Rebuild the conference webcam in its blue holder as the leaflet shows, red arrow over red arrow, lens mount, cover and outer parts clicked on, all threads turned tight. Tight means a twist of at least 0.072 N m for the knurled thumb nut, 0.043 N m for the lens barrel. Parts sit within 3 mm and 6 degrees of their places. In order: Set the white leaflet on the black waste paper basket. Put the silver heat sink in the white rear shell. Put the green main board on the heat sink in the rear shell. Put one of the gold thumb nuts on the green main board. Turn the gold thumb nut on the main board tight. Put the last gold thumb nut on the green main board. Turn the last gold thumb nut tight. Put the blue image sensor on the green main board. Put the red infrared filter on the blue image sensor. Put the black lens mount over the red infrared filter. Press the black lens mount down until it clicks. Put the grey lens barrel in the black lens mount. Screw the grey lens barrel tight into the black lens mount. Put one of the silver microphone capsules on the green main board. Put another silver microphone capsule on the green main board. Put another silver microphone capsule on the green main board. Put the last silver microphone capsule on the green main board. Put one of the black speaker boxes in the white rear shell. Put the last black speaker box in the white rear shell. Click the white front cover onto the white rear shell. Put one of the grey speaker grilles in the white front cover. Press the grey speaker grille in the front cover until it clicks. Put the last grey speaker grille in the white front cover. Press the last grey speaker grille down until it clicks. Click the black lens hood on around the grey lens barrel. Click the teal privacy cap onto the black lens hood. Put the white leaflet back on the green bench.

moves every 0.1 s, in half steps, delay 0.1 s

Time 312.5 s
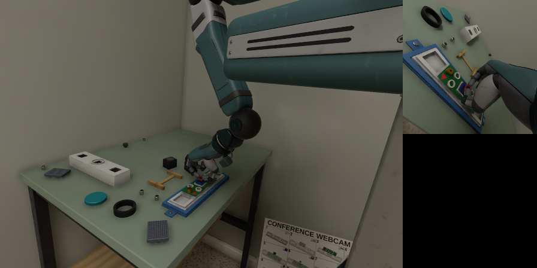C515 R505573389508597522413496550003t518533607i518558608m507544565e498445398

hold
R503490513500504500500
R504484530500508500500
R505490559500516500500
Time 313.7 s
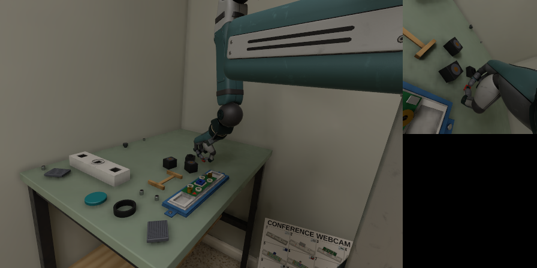C515 R509575430515597518432497573003t518533607i518558608m507544565e518435411

R503532513
R501518502502500501500
hold
hold
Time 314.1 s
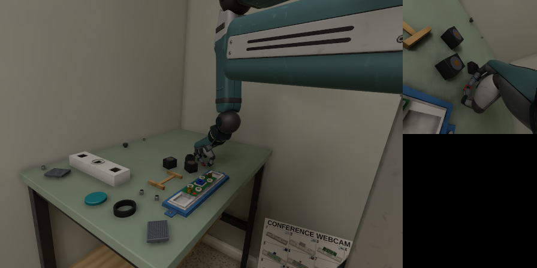C515 R509580434515597519433496574003t518533607i518558608m507544565e520441412

hold
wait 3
R500506500
R500508500
R501506502
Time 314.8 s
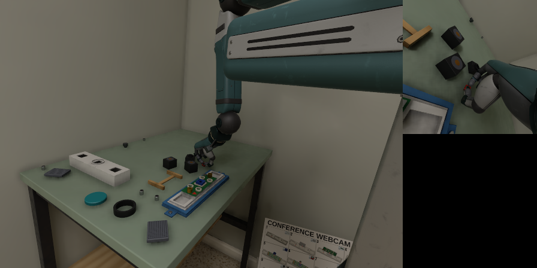C515 R509581433515597519433496574003t518533607i518558608m507544565e520442413

R503504503500502500500
R505504503
hold
R502502501
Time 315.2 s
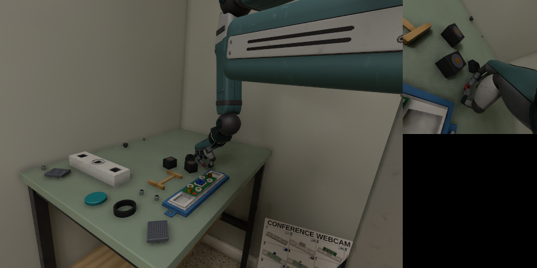C515 R510582434515597518433496574003t518533607i518558608m507544565e520443413

hold
hold
Rt500502499i501496498
Rt500501500i500499500
Rt500499500i500501500
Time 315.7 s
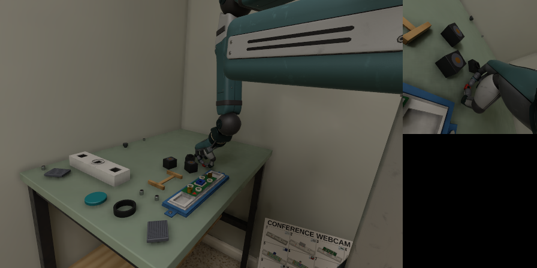C515 R510582434515597518433496575003t518533607i518558608m507544565e521443413

Rt500496500i499503500
Rt500494500i499506500
Ri499508500m500499504
Rm500500506
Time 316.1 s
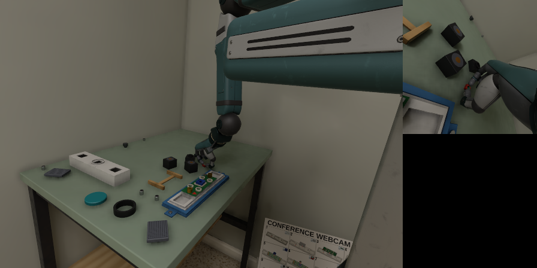C515 R510582434515597518433496575010t518529607i518562608m507544565e521443413

Ri500503499m500499507
Rt500501500m500500505
Rm500500504
hold
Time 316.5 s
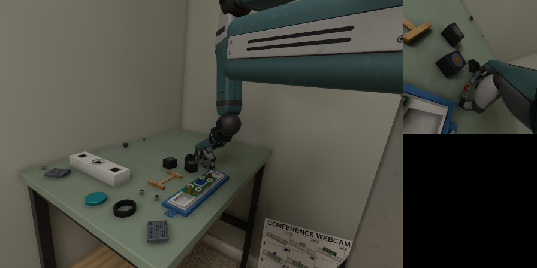C515 R510582434515597519433496574012t518528607i518566608m507543573e521443413

hold
R502502501499502502500
R502504499498504501500t500505499i500495500
hold
Rt500504500
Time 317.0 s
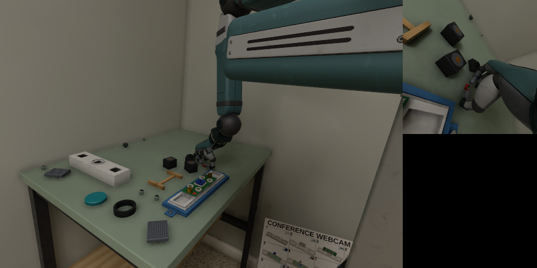C515 R510582434515597518434496575011t518529607i518565608m507544574e521444413

Ri501495500
hold
Rt500502500
Rt500499500i500499500
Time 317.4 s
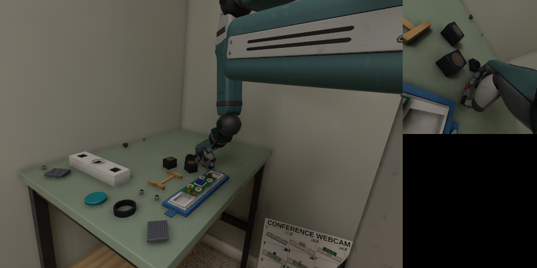C515 R510582434515597517435496576004t518533607i519559608m507544574e521444413

Rt500500499i500498499m500500499
Rt500501498i500497498m500500497
Rt500502498
Rt500504499i500497499m500500497
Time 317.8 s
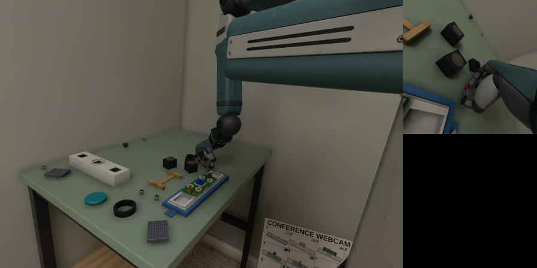C515 R510582434515597517435496576003t518533606i518558607m507544572e521444413

Rt500503499m500500497
Rm500500497
R500498500m500500497
R500484494
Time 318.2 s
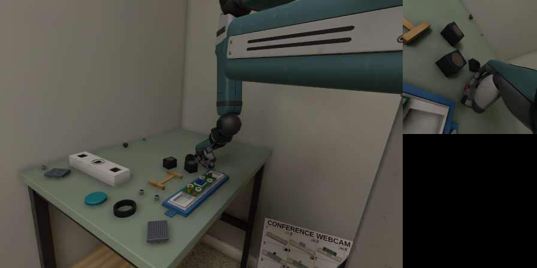C515 R510582434515597517435496576003t518533606i518558608m507544569e521444413

R498468483500498500500i501496498m500500497
R495458457502494501500
R491460431500490500500
R490474413500486500500
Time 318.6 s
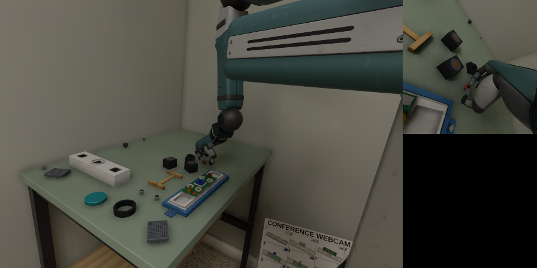C515 R509575427514597518432496573003t518533606i519558608m507544566e518436410

R489488402499484502500
R488496396498482501500
R488498396498480501500
R488500404498478499500
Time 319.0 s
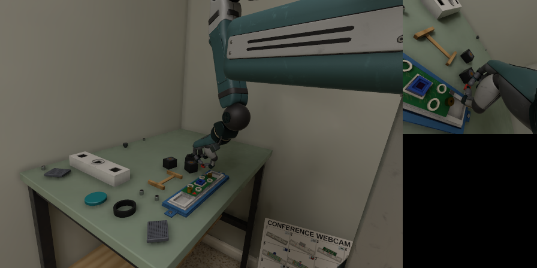C515 R507573406511598519424496565003t518533606i519558608m507544565e507439405

R490502419498480499500
R493504440499486502500
R494504461499490502500
R497502481
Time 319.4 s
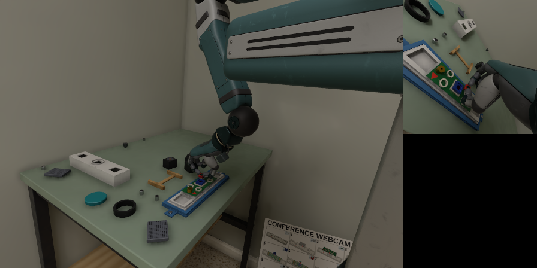C515 R505573391508598520416496554003t518533606i519558608m507544565e499444399

hold
hold
R498500499
hold
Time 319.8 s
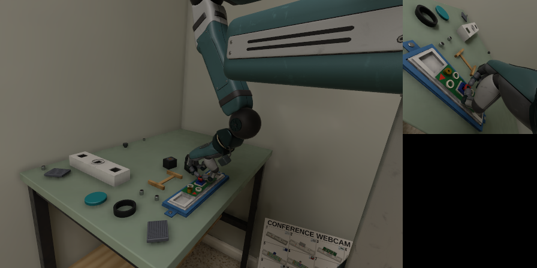C515 R505573390508598520415496553003t518533606i519558608m507544565e498444398

hold
hold
R501502498500498500500
R499504496
R499506498
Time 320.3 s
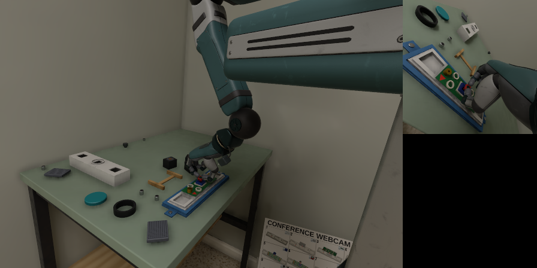C515 R505573389508598520415496553003t518533606i519558608m507544565e498444398

R500506500
R501504502
R501504502
hold
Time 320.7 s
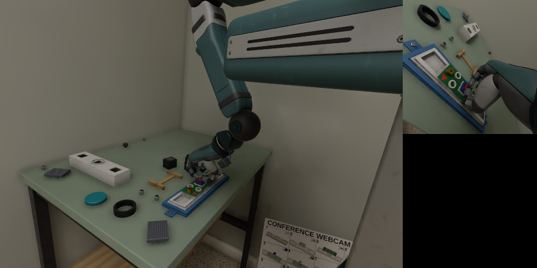C515 R505574389508598520415496553002t518533606i519558608m507544565e498446398

hold
hold
hold
R500504500
hold
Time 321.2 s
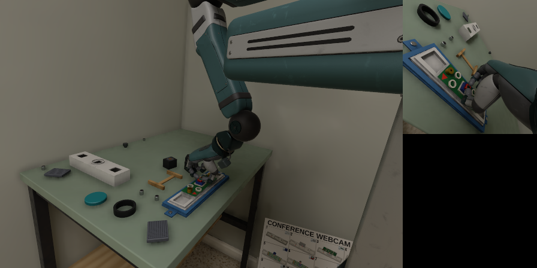C515 R505575389508598520415496553002t518534606i519558608m507544565e498446398

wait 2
R499502502500500500500t500501500i500498499
Rt501500500i500499500
Rt500498500i500502500
Rt500495501i500505500
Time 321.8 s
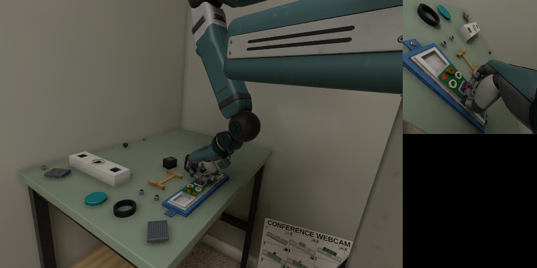C515 R505575389508598520415496553003t518533606i518558608m507544565e498446398

Rt500495500
hold
Rt500497500i500502500
hold
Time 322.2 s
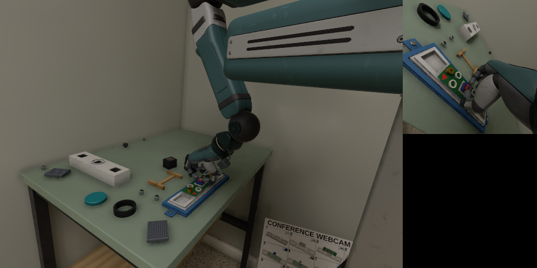C515 R505575389508598520415496553010t518529606i518563608m507544565e498446398

hold
hold
hold
R500498500
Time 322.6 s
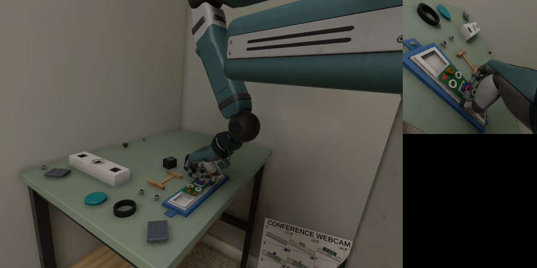C515 R505575390508598520415496553011t518527606i518564608m507544565e498446398

R500496500t499499501
R500494500t499501500i499501500m500500503
R500492500t500502500m500500506
R500488500m500500506
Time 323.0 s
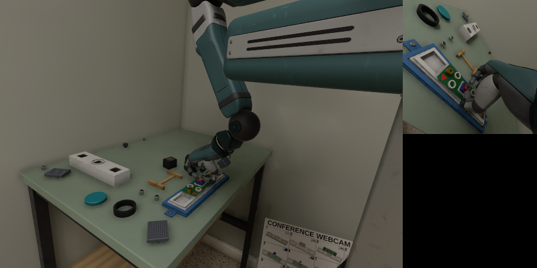C515 R505574390508598520415496553011t517528606i518564608m507544567e498446398

R502486501m500500505
R502490501
R500496500m499500502
hold
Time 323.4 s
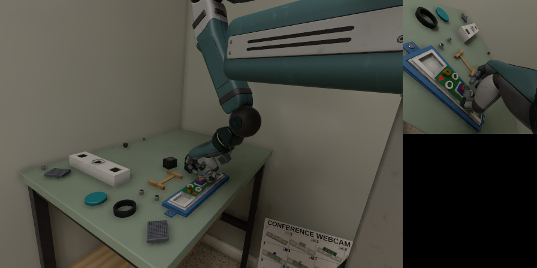C515 R505572389508598520415496553010t518529606i518565608m506543573e498443398

Rm500500501
Rm500500501
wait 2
R500490500
R500482500
R500484500
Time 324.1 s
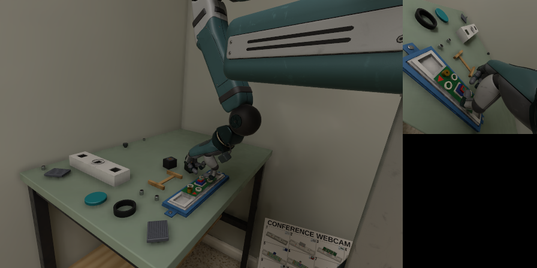C515 R505570389508598520415496553010t518529606i518565608m506543574e498441398

R500488500
hold
hold
hold
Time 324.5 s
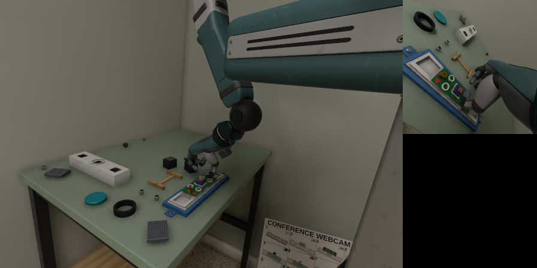C515 R505568389508598520415496553010t518529606i518565608m506543574e499439397

Rt500499501i500501502
Rt500493509i498509511
Rt501481517i497524517
Rt500469516i498532513
Rt500469509i500526505
Rt499478501
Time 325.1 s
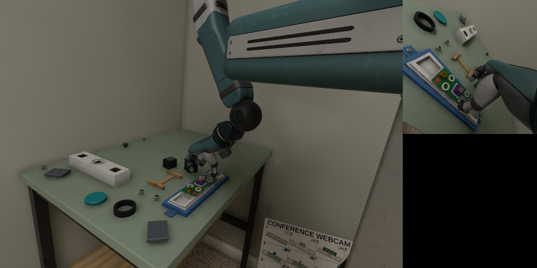C515 R505568389508598520415496553049t518505624i514594625m506543574e499439397

Rt498489499i501507499
Rt497495499i500504499
Rt498497499
Rt499505501i500494501
R500494508499506502500t500516501i500489502
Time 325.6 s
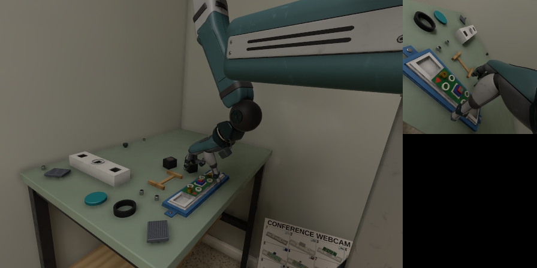C515 R505568389508598520415496553071t515489623i515606624m506543574e499439397

R497488518497512505500i500487501
R496490530494520509500t500512500i500487500
R495496542493528513500t500511500i500489500
R494498548492530514500t500506500i500488500
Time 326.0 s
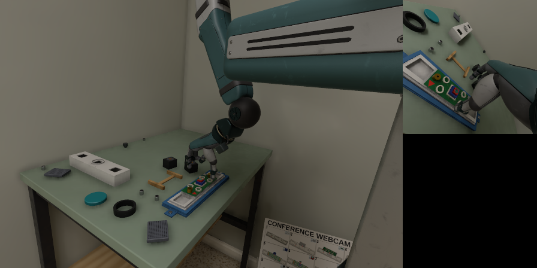C515 R504567393505598517420494560048t515504624i515590625m506543574e501436399

R494498548492532516500t500506500i500495500
R495498548492532516500t500504500i500495500
R495500550492530516500
R495500550492530516500t500503500
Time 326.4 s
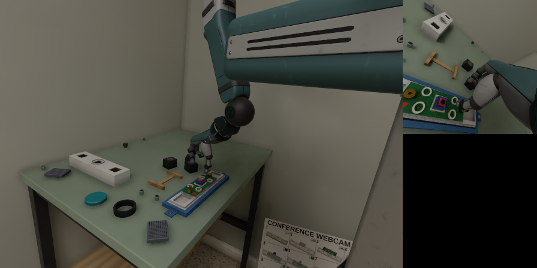C515 R502566404495599509440490579034t515513625i515580626m506543574e508434404

R495500550492530516500t500501500i500497500
R495500550491530518500i500499500
R494500552493530519500t500502500i500497500
R494500554493528519500t500501500i500501500
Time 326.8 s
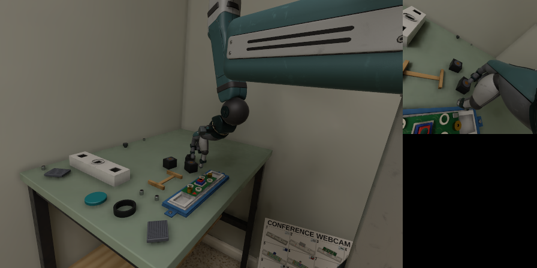C515 R500567415483599504460489591031t515514625i515578626m506543574e513433407

R494500552493528519500
R494500552493528519500
R496500553492528521500
R496500555492528521500
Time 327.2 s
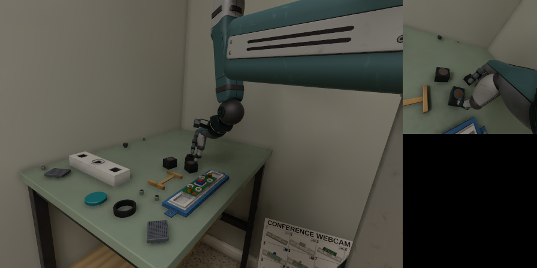C515 R498567426470595504482490598031t515515625i515578626m506543574e516433409

R496502555492528521500
R496502555492528521500
R494502554492526521500
R495504548495524519500
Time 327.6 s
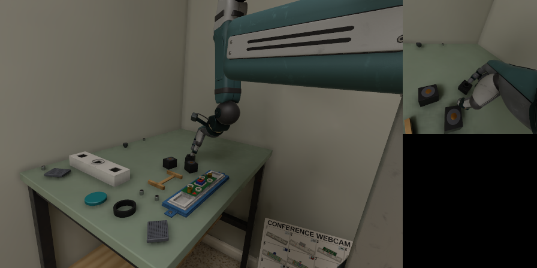C515 R496567437458590505501495600031t515515625i515578626m506543574e519434411

R497508541495520517500
R499516527497512512500
R501524513499506504500
R501518504
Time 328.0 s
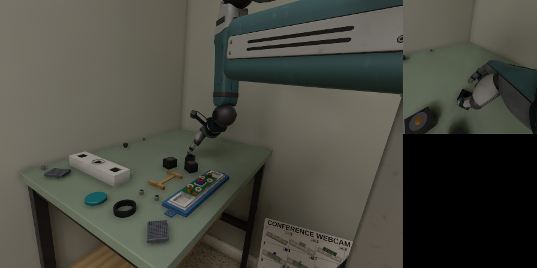C515 R495569445448585509517500599031t515515625i515578626m506543574e520439412

R502508501
R502500501500500500500
hold
R500500500
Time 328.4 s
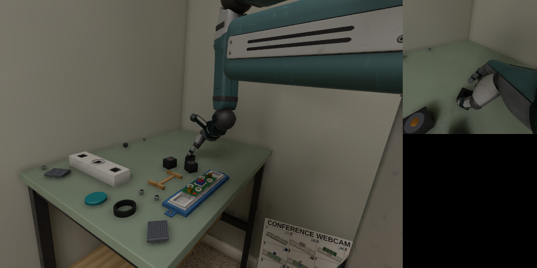C515 R495571446448585509517500599031t515515625i515578626m506543574e521440413

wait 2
R500516500
R502530499499502502500
R502532499
R502524501
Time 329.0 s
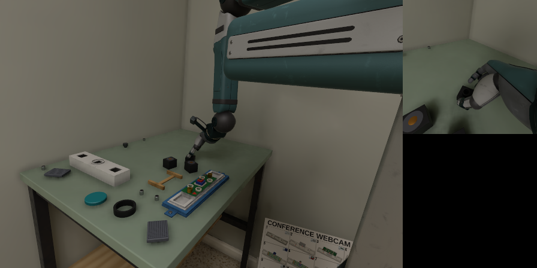C515 R495575446447584509518500598031t515515625i515578626m506543574e520445413

R501514498
R500504500502500501500
hold
Rt500506500i500494500
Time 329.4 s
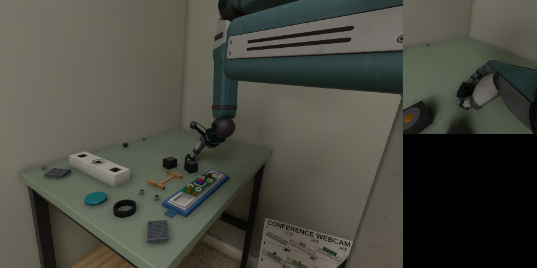C515 R495578446447584510518500598031t515515625i515578626m506543574e520447413

Rt500502500i500498500
Rt500506499i500494499m500500498
Rt500505500i500495500m500501500
Rm500500501
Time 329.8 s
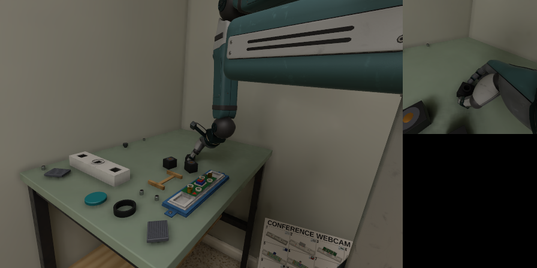C515 R495578446447584510518500598024t515520624i515574625m506543573e520447413

Rt500503500i500496500m500500501
Rt499500500i500499500
Rt500504499i500496499m500500499
Rt500508498i500492498m500500497
Rt501510498i501490498
Rm500500497
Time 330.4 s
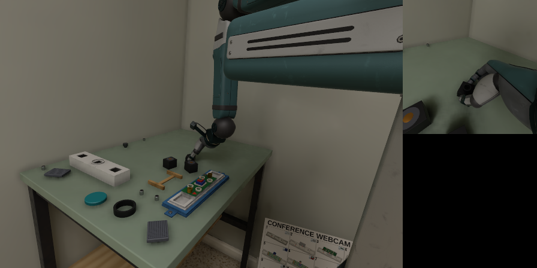C515 R495578446447584510518500598018t515523624i515570625m506544572e520447413

R499498502498494491500t501510498i502490498m500500497
R498498501498486483500i501490498m500500497
R496498501497482479500m500500497
R495496503498478477500m500500497
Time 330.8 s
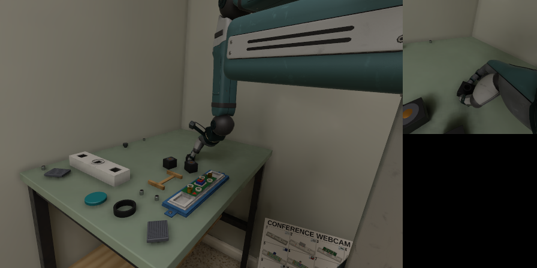C515 R495578446455589505509500600018t515524624i516569625m506544568e520444413

R495498503498476475500
R496498501500474475500m500500497
R496498501502474478500
R496500501502474478500
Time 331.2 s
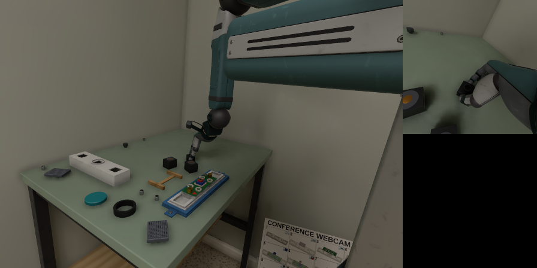C515 R495577446471596498490499600018t516524624i515569625m506544565e520440412

R494500500502472478500m500501498
R494500500504472478500
R496500499505472481500
R497502497505472481500
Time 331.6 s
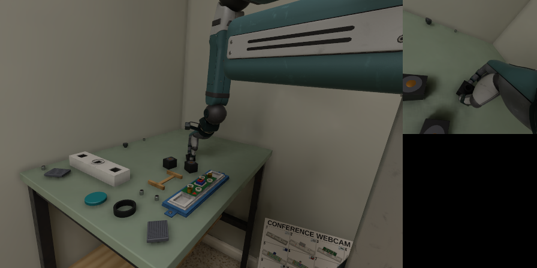C515 R495577446486599496472500596018t516524624i515569625m506545563e519439411

R497502497507472481500
R494500498509472482500
R494500498509472482500
R496500499509472482500
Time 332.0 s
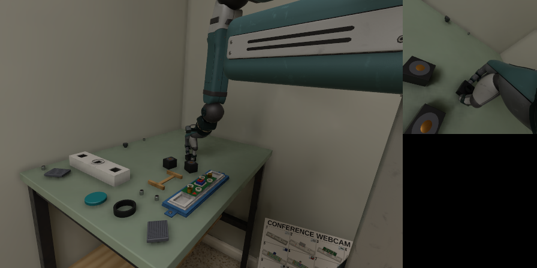C515 R494577446502600501450500587018t516524624i515569625m506545563e517438410

R497500497511472482500t499509498
R497502497512472485500
R499502498512476487500
R499502498509482490500
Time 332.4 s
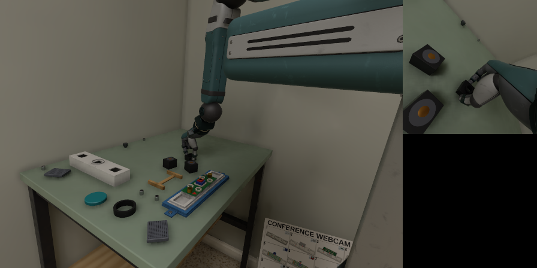C515 R494577446512599511434500575018t516524624i515570625m506545563e516438410

R499502498503490495500
hold
hold
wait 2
Rt499505499i501495499
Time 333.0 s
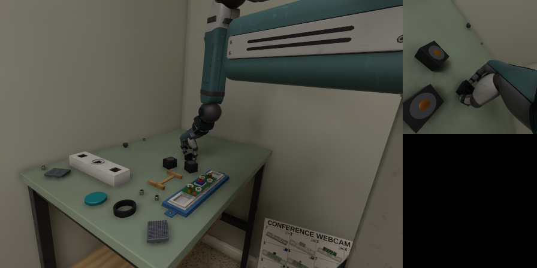C515 R494577446514598514431500572018t516524624i515570625m506545563e515438409

Rt501500500i500499500
Rt500498500i500502500
Rt500496500i500504500
Rt500496500i500504500
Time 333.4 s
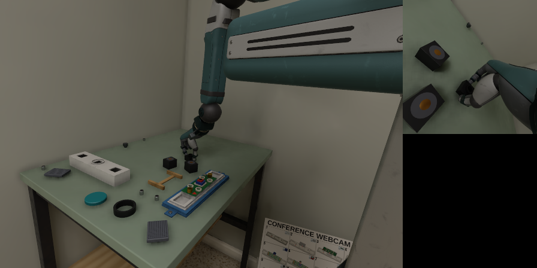C515 R494577445514598513431500572022t516522624i515572625m506545563e515438409

Rm500500501
Rt500498500m500499505
Ri500501500m500500506
Rt499499500m500500506
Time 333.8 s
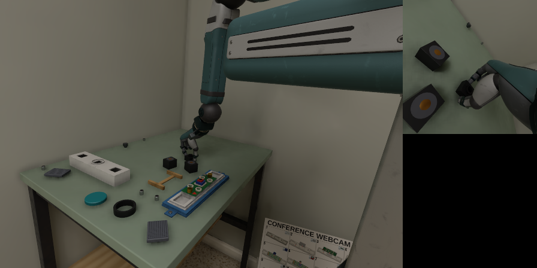C515 R494577445514598513431500572025t516519624i515575625m506544566e515438409

Rm500500506
Rm500499505
hold
hold
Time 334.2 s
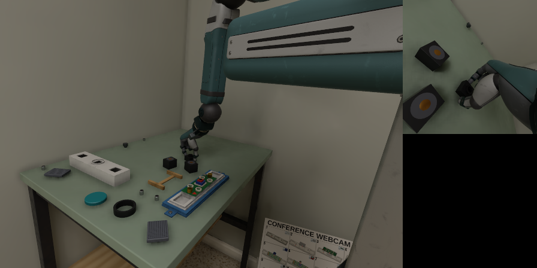C515 R494577445514598513431500572026t515518624i515575625m506543573e515438409

R501500502499504502500
R501500504497508505500
R501500504497508505500
R501500502497506503500
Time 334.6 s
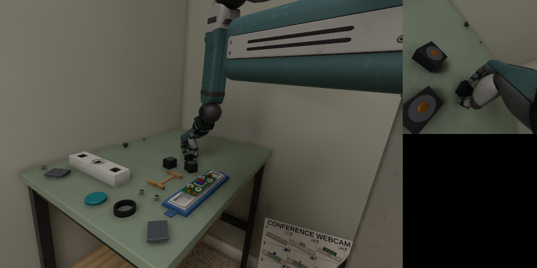C515 R494577446512599511434500575026t515518624i515576625m506543574e516438410

hold
hold
Rt500504500i500495500
hold
Rt500504500i500495500
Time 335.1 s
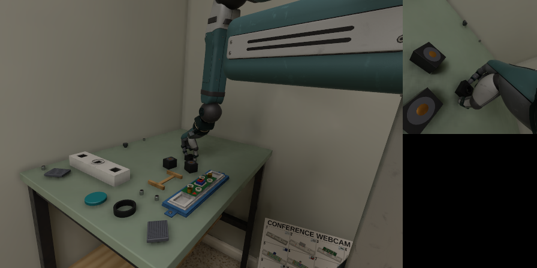C515 R494577446512599510435500576025t515519624i515575625m506543574e516438410

Rt500504500i500496500
hold
Rt500501500
Rt500505499i501493498m500500499
Rt501510498i502488497m500500497
Rt501512498i502487497
